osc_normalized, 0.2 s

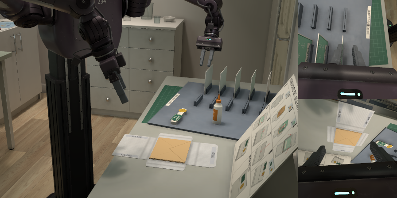R 457 -88 204, 20 33 -92, -86 51 0, 110. L 210 518 142, 29 -49 -82, -86 -52 1, 24. Base. Camera 1375 -699 600, -74 57 -36, 61 79 2

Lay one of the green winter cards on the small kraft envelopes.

[0.000, 0.000, 0.000, 0.000, 0.000, 0.000, -1.00, 0.054, 0.051, -0.072, 0.000, 0.000, 0.000, 0.56, 0.000, 0.000, 0.000]
